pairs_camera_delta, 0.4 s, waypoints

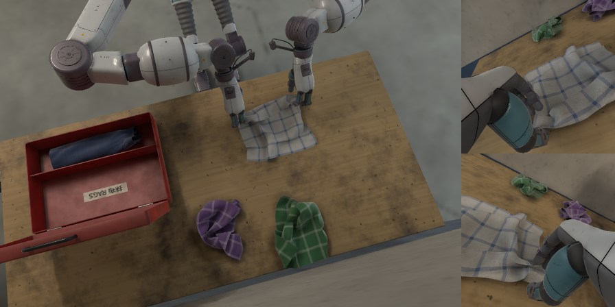R 30 -150 1273, 13 28 95, 9 95 -30, 37, tips 22 30 153, 30 87 155, 6 87 154. L 240 -220 1291, -6 33 94, -35 -89 29, 36, tips 21 -30 153, 30 -87 154, 6 -86 155. Base. Camera 2020, -4 -29 -96

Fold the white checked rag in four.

R: position x=-2 y=+3 z=-33 rotation rx=+0.1 ry=+0.6 rz=+0.4 grip=-1 thumb thumb_x=+0 thumb_y=-1 thumb_z=+0 index index_x=+0 index_y=+0 index_z=+0 middle middle_x=+0 middle_y=+1 middle_z=+0 | L: position x=+7 y=+1 z=-33 rotation rx=-0.3 ry=-0.2 rz=+0.0 grip=-1 thumb thumb_x=+0 thumb_y=+0 thumb_z=+0 index index_x=+0 index_y=+0 index_z=+0 middle middle_x=+0 middle_y=+0 middle_z=+0 | base forward=+0 left=+0 turn_left=+0.0
